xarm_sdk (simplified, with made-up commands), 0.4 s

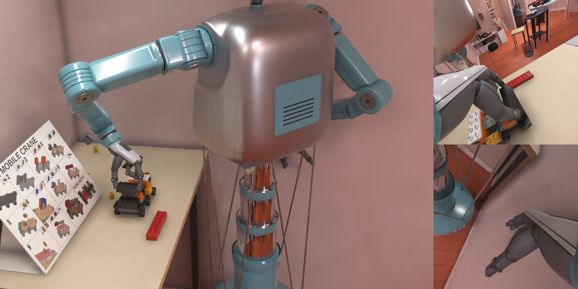R 93 -275 -11, -28 -30 -91, 87 33 -38, 96, tips 15 -12 123, 21 106 124, 4 106 125. L 150 400 108, -21 22 -95, 73 69 0, 39, tips 15 -10 125, 15 -82 125, 6 -45 63. Base. Camera -1194 1030 982, 72 -52 -45, -59 -81 -1
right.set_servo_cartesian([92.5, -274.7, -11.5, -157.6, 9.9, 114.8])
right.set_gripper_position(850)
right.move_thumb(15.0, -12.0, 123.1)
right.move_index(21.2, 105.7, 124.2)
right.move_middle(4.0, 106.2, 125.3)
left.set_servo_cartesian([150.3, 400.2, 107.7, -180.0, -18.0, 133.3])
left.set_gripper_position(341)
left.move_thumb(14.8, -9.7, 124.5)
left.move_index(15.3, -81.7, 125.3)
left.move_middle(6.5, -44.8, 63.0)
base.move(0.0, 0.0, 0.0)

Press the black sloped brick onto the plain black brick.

right.set_servo_cartesian([93.0, -274.7, -11.3, -157.6, 9.9, 114.8])
right.move_thumb(15.0, -11.9, 123.1)
right.move_index(21.2, 105.6, 124.3)
left.set_servo_cartesian([147.2, 403.7, 101.7, -180.0, -18.0, 134.1])
left.set_gripper_position(205)
left.move_thumb(16.9, -39.1, 119.4)
left.move_index(17.9, -53.1, 119.4)
base.move(-0.1, 0.0, 0.0)
